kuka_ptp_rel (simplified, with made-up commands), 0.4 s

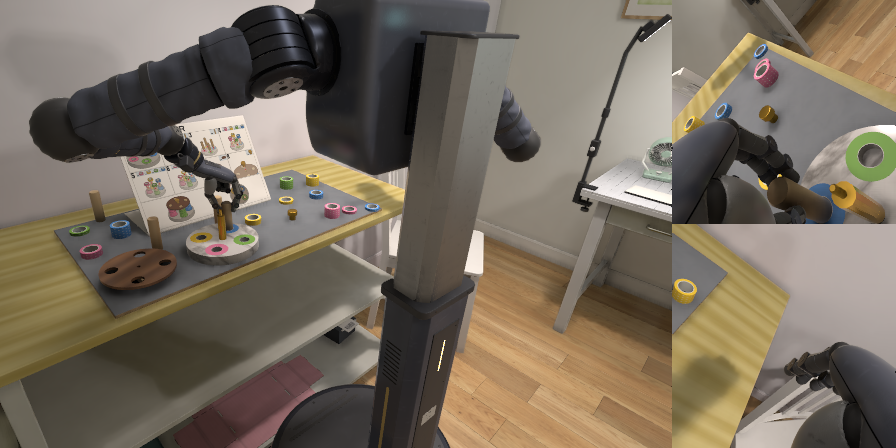R joints -22 44 50 126 62 -90 -3, 353 -480 261, 0 0 -100, 100 0 0, 96, tips 15 -12 123, 21 106 124, 4 106 125, -13 107 122, -28 104 102. L joints 55 54 -82 101 104 -52 -71, 424 157 97, 3 -7 -100, 19 98 -6, 16, tips 16 -33 124, 24 -65 125, 6 -63 124, -10 -43 57, -22 -42 51. Torso joints 815. Base. Camera -491 569 550, 67 -59 -45, -64 -77 4

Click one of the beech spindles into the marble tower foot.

R: PTP_REL {A1 0.15, A2 0.21, A3 -0.26, A4 -0.12, A5 -0.06, A6 0.02, A7 0.17}
L: PTP_REL {A1 -0.62, A2 -0.47, A3 -0.02, A4 -1.00, A5 0.08, A6 0.24, A7 -0.86}
L: GRIP(0.6)
L: SET_thumb({thumb_x -1.4, thumb_y -0.9, thumb_z -0.6})
L: SET_index({index_x -0.1, index_y -1.1, index_z 0.1})
